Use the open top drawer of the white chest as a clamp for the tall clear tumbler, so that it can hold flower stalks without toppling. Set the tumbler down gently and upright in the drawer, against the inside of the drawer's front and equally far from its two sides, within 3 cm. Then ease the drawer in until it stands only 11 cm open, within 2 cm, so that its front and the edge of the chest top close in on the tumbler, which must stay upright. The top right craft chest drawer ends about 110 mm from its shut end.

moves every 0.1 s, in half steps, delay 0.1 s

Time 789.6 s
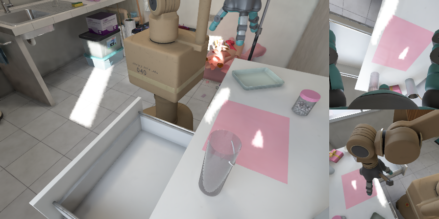C542 R559551407500600500581500441133t500420620i570540620m430540620e505458490

hold
R491500492500502500500t500504500i497498500m503498500
R478500480499506499500t500507500i494496500m506496500
R461500460499512499500t500510500i491495500m509495500
R445500442499518499500t500511499i491495499m509495499
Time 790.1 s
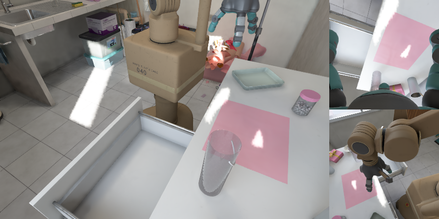C542 R555552403501600499578499438126t500426620i563537620m437537620e505458489

R437502424496522499500t500511499i491495499m509495499
R433504413494524497500t500511499i491495499m509495499
R438506404494526497500t500504501i495497501m505497501
R445508399496526499500t500514500i482490499m518490499
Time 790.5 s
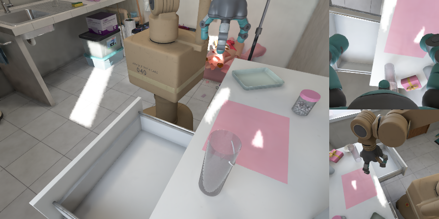C542 R541552385502600497566496425103t500438619i554531620m446531620e506459480

R455512395496526499500t500502500i498499500m502499500
R463516391496526499500t500506500i493496500m507496500
R473518390494526497500t500496500i505503500m495503500
R483518388494526497500
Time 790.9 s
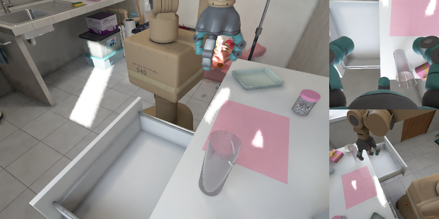C542 R533556363503600494551493414089t500444620i547527620m453527620e508464464

R490520389493526499500
R496522386494526500500
R500522387496524499500
R501524385494524497500
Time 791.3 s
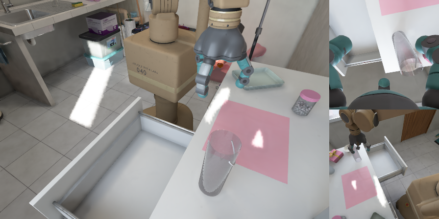C542 R532560339503600491534490407097t500441620i551529620m449529620e510475445

R502522394494524497500
R501520404494520497500
R503514425496516499500
R503510449496512499500
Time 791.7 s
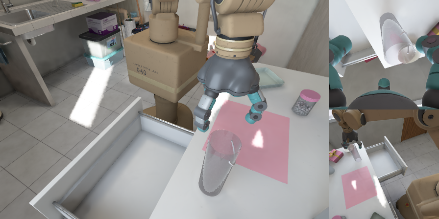C542 R531564319502599488520487403097t500441620i551529620m449529620e511489430

R503504473
R501500490
hold
hold
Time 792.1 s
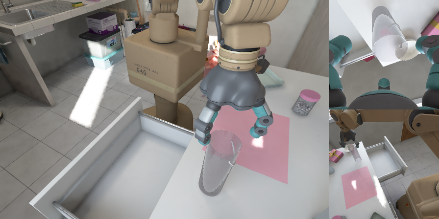C542 R532565315502599486517486403097t500441620i551529620m449529620e512492428

hold
R501500499
R502508489t500503500i497498500m503498500
R506518478t500505500i496498500m504498500
R506530478
R503536484t500505500i496498500m504498500
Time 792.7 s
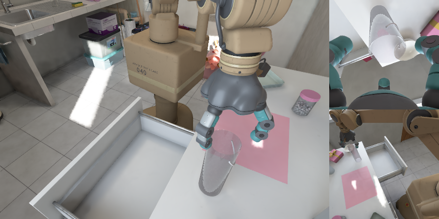C542 R532568312502599486517486403092t500444620i549528620m451528620e512497425

R501538493t500505500i496498500m504498500
R501540499t500505500i496498500m504498500
R501536501t500505500i496498500m504498500
R499528501t500505500i496498500m504498500
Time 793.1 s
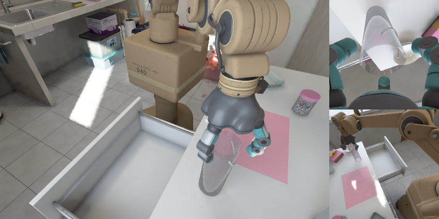C542 R533576311502599486517486403083t500449620i545526620m455526620e513500422

R499516501t500505500i496497500m504497500
Rt500505500i495497500m505497500
Rt500505500
Rt500506500i495497500m505497500
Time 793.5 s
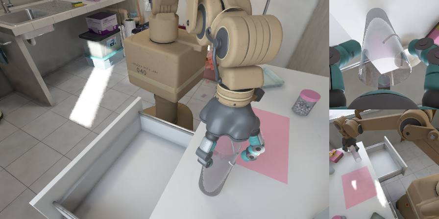C542 R533579311502599486517486403072t500455620i541523620m459523620e513501422

R500498500t500506500i495497500m505497500
Rt500506500i495497500m505497500
Rt500501500i499500500m505497500
Rt500503499i496497499m504498499
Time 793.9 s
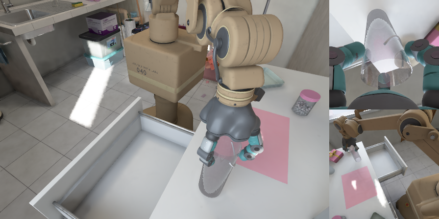C542 R533579311502599486517486403063t500459620i538522620m464521620e513501422

Rt500508497i490494496m509495496
Rt500513495i484491493m514492493
R500496500t500513495i484490493m515491493
R500482500500502500500
R497466503
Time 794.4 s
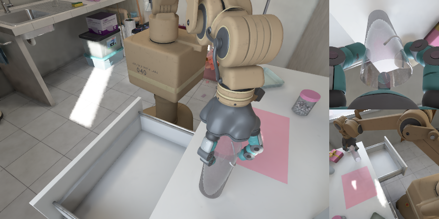C542 R533579311502599486517486403060t500461619i536521619m465520619e513500422

R486454509500504500500
R468452517500504500500
R441466533500506500500
R419484545500506500500
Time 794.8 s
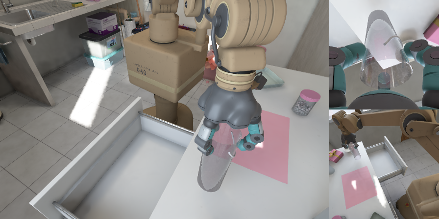C542 R528570313502599486515486402060t500461619i536521619m465520619e510493427

R405496552500506500500
R401498553501506499500
R399498555501506499500
R399498555500506500500
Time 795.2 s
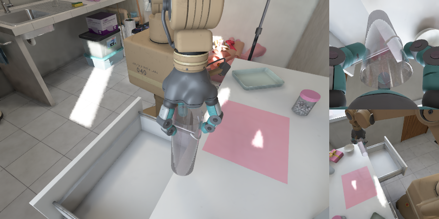C542 R508569324502599486510486401060t500461619i536521619m465520619e501483435

R399498555501506501500
R399500555501506501500
R399500555501506501500
R402504555500506500500
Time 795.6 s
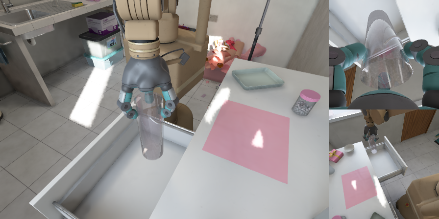C542 R487569335502599486506486401060t500461619i536521619m465520619e494476443

R404516553500508500500
R408532549501508501500
R419554542501508501500
R434576537501508501500
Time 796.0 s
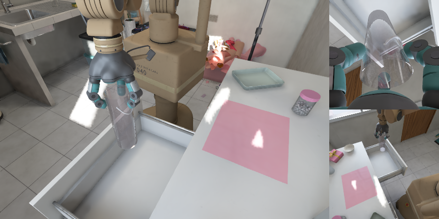C542 R467574346501599486501486401060t500461619i536521619m465520619e487475446

R452594527501508501500
R470604516501506501500
R481608509500506500500
R488606508500506500500
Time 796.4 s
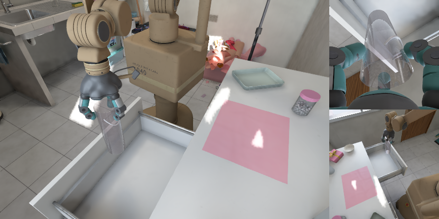C542 R458595351500599486496486401060t500461619i536521619m465520619e481483438

R492596506500506500500
R493584505
R493572505
R493564505
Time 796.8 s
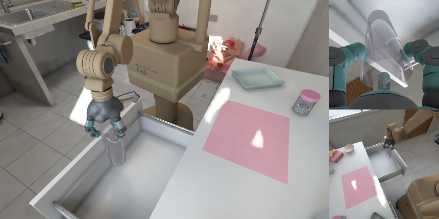C542 R456615352499599486492486401060t500461619i536521619m465520619e478493429

R494548503
R496530502
R499512501
hold
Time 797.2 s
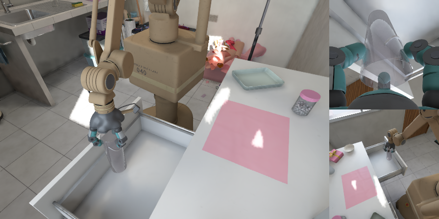C542 R455624353499599486492486401060t500461619i536521619m465520619e476499426

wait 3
Ri485490494
Ri485490494
Ri485490494
Ri485490494
Ri486490494
Ri486490494
R499500501i486490494
R497504503501500501500i486490494
R496508504i486490494
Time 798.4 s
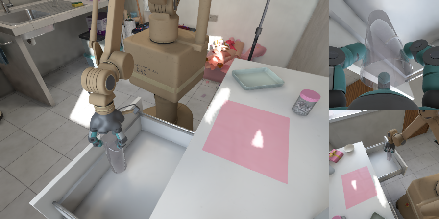C542 R455624353499599486492486401060t500461619i536521619m465520619e476499426

R496508504503500500500i486490494m514492494
R496508504i486490494
R496508504503500500500i486490494
R497508503i486490494
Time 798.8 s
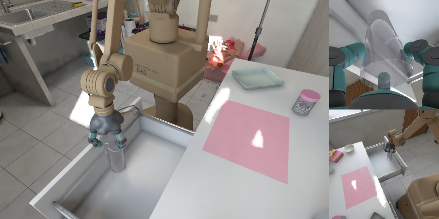C542 R454626354499599488492488401060t500461619i536521619m465520619e475500425

R499508501i486490494
R500508500i486490494
R500508500i486490494
R500508500i486490494
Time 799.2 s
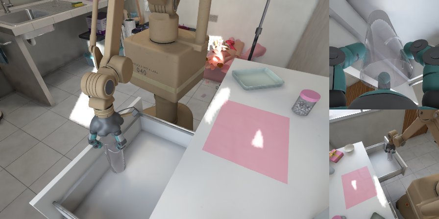C542 R454628354499599488492488401060t500461619i536521619m465520619e475501424

R500498500i486490494
Ri486490494
Ri486490494
Ri486490494
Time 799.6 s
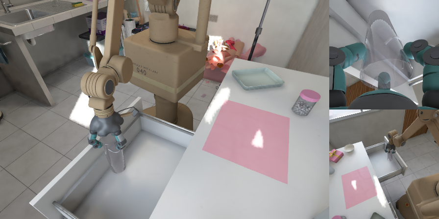C542 R454628354499599489492488401060t500461619i536521619m465520619e475501424

Ri486490494
Ri486490494
R500500500t500507497i491494497m509495497
Rt500501500i498499500m502499500
Rt500499500i501500500m499500500
hold
Rt500499500
Ri501500500m499500500
Rt500496500i503502500m497502500
Rt500492500i506504500m493504500
Rt500492500
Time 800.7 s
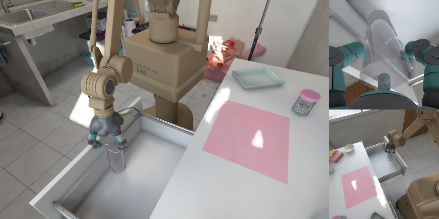C542 R454628354499599488492488401067t500457620i539522619m462522619e475501424

Rt500495500i503502500m497502500
Rt500499500
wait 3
R500492500
R500478500
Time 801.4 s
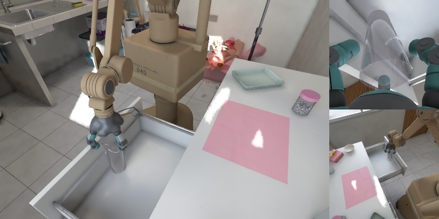C542 R454628354499599488492488401077t500451620i543525619m458524619e475501424

R500462500500498500500
R499448501496488499500
R493446505493478496500
R482456511488472495500
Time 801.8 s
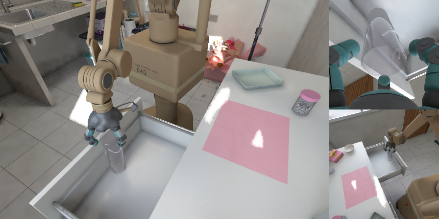C542 R453619354500599487498487401077t500451620i543525619m458524619e475494429

R468472517488468495500
R456488522490466493500
R446496527490466493500
R443500527488466492500
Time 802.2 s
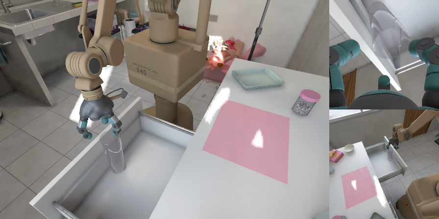C542 R446614358509598480520479404077t500451620i543525619m458524619e469491434

R445500528487466494500
R446502527488466495500
R449504527490466493500
R456512522490466493500
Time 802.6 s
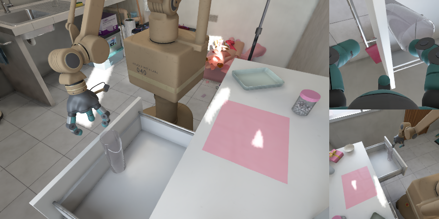C542 R435615364519595475542469415077t500451620i543525619m458524619e460493437

R465520517488466495500
R476530511488466495500
R486540506490466493500
R496550502490466493500
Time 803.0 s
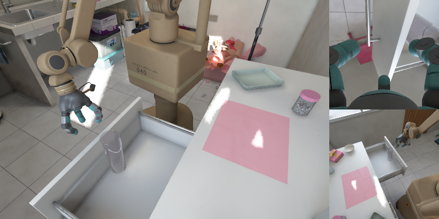C542 R428620367530592473560461431077t500451620i543525619m458524619e453500437

R503556500490466493500
R504558498490468493500
R506554497491470495500
R506544497493474496500
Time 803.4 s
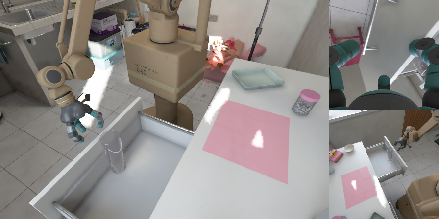C542 R428632367540588475573453450077t500451620i543525619m458524619e448513433

R504528498494482497500
R503512500
hold
hold
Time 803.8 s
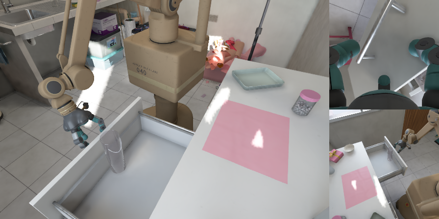C542 R429637366544587476577450460077t500451620i543525619m458524619e446517431

hold
R507498495
R518498489
R526500486
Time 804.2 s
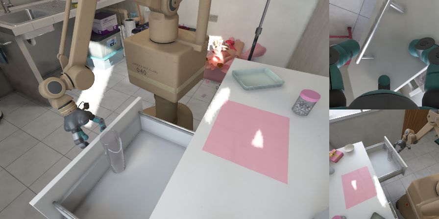C542 R431637365544587477577450460077t500451620i543525619m458524619e447517431

R532500486
R543500479500500500500
R552500472
R558500469
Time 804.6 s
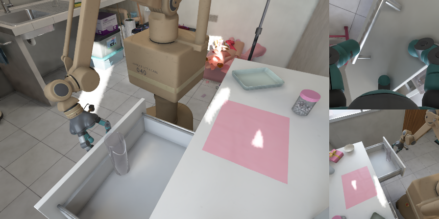C542 R439637361544587477577450460076t500451620i542524619m458524619e452516428

R559498470
R562498470
R562500470
R561500469
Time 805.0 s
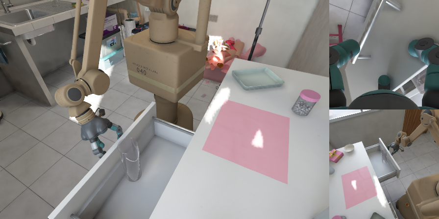C542 R452637354544587477577450460076t500451620i542524619m458524619e459516424

R559500470
R561500471i500500501
R561498469
R561498469
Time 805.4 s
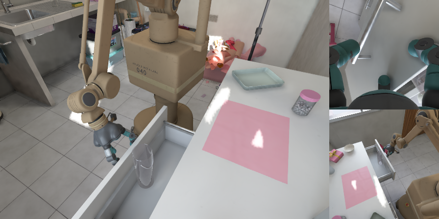C542 R463637349544587477577450460076t500451620i542524620m458524619e464516421

R559500470
R553500475
R543500479i501500500
R529498486
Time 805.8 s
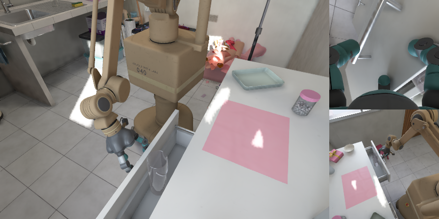C542 R476637342544587477577450460076t500451620i542524620m458524619e473517417

R521498489
R515498492i500500499
R512498495
R508498497
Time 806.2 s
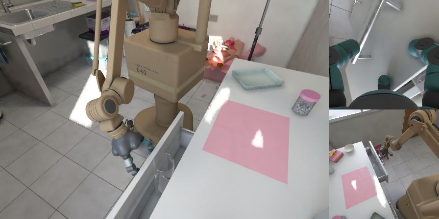C542 R479637340544587477577450460076t500451620i542524620m458524619e475517417

hold
R500500500
hold
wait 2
R488498508t500496500i503502500m497502500
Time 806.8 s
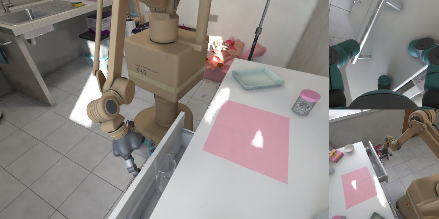C542 R480637340544587477577450460076t500451620i542524619m458524619e475517417

R470496516t500493500i506504500m494503500
R453486525t500490500i509505500m491505500
R441474530t500489500i510506500m490506500
R439452531t500488500i511506500m489506500
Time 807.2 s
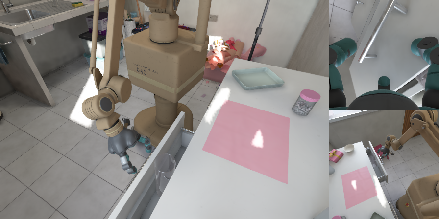C542 R473635344544587477577450460090t500444620i548528619m452528619e470514419

R442434531
R449430527
R459438522
R471456514
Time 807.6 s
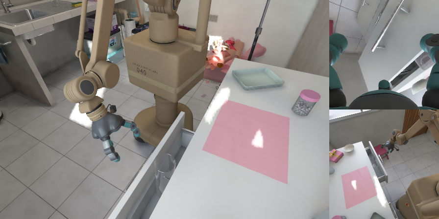C542 R461622350544587477577450460110t500434620i556533620m444533620e466503427

R481470509
hold
R499494501
hold
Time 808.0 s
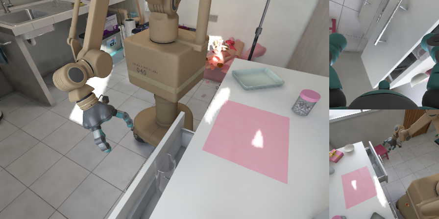C542 R458617351544587477577450460111t500434620i557533619m443533619e465500429

hold
hold
hold
hold
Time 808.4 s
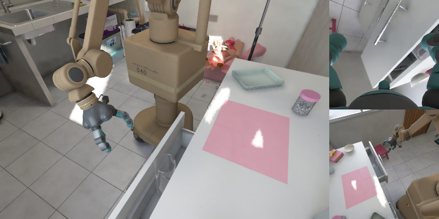C542 R458617351544587477577450460111t500434620i557533619m443533619e465500429

hold
hold
hold
hold
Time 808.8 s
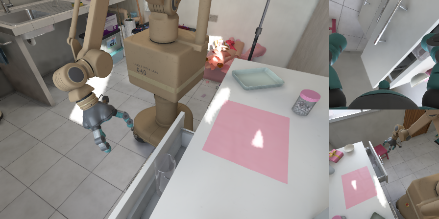C542 R458617351544587477577450460111t500434620i557533619m443533619e465500429

done
